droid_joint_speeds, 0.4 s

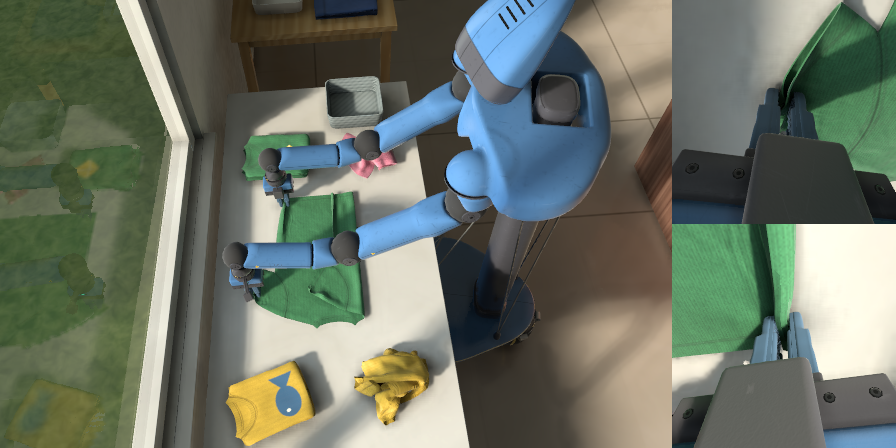R joints -20 53 46 1 -104 -82, 657 -6 14, -8 -2 -100, 98 20 -8, 12. L joints 13 54 45 0 -103 -91, 680 351 14, -8 -1 -100, -98 -20 8, 12. Torso joints 525. Base. Camera 217 1176 1676, 12 -55 -83, -99 -15 -5

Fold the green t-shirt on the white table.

[-0.01, -0.05, 0.10, -0.01, -0.06, 0.01, 0.94, 0.00, -0.05, 0.10, 0.01, -0.06, 0.00, 0.94, 0.000, 0.000, 0.000, 0.000]
